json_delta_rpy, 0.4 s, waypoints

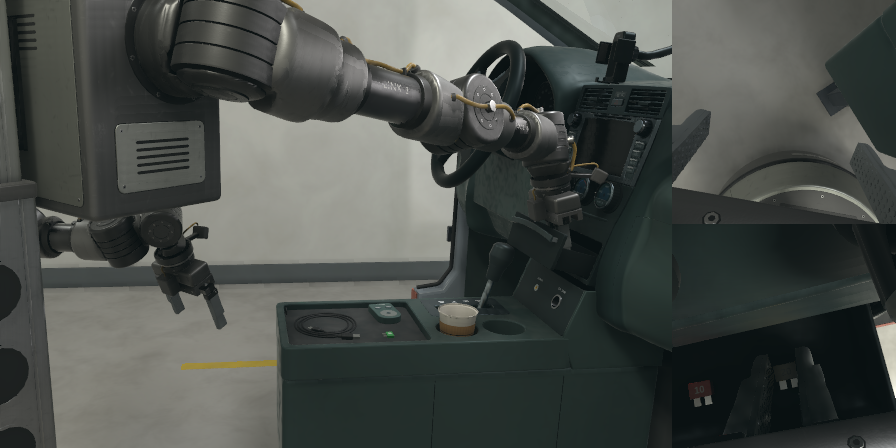R 768 -395 134, 17 -18 -97, -71 -71 0, 19. L 365 151 -2, 37 0 -93, 0 -100 0, 110. Camera -391 -746 439, 78 59 -22, 61 -79 2

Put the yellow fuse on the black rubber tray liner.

{"right": {"position": {"x": -0.3, "y": 0.2, "z": -0.6}, "rotation": {"roll": 0.0, "pitch": 0.0, "yaw": -0.5}, "grip": 0.13}, "left": {"position": {"x": -0.1, "y": 0.1, "z": 0.1}, "rotation": {"roll": 0.2, "pitch": 0.7, "yaw": 0.0}}}
